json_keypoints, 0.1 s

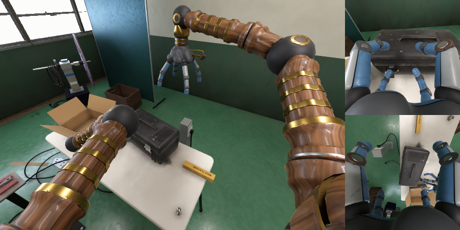R 803 -236 506, 0 0 -100, 0 100 0, 195, tips 0 -110 179, 109 0 179, 0 109 179, -109 0 179. L 846 109 202, 56 -75 -35, -42 -62 66, 107, tips 0 60 179, 60 0 179, -5 -66 179, -60 0 179. Camera 123 -23 846, 76 -19 -62, -25 -97 0
{"right": {"points": [803.5, -236.2, 626.5, 803.2, -343.7, 506.3, 803.1, -128.3, 506.6], "thumb": [0.0, -109.6, 178.9], "index": [109.4, 0.0, 179.0], "middle": [0.0, 109.4, 179.0], "ring": [-109.4, 0.0, 179.0]}, "left": {"points": [778.9, 198.9, 243.4, 819.7, 69.4, 243.9, 873.0, 148.2, 159.8], "thumb": [0.0, 60.2, 178.7], "index": [59.6, 0.0, 179.1], "middle": [-5.0, -66.3, 179.3], "ring": [-59.6, 0.0, 179.1]}}

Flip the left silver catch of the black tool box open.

{"right": {"points": [803.1, -236.0, 626.7, 803.1, -343.7, 506.7, 802.8, -128.3, 506.8]}, "left": {"points": [787.6, 186.8, 245.3, 829.1, 58.6, 244.7, 880.8, 134.3, 163.3], "thumb": [0.0, 60.0, 178.7], "index": [60.0, 0.0, 179.2], "middle": [-1.0, -61.3, 179.3], "ring": [-59.9, 0.0, 179.2]}}
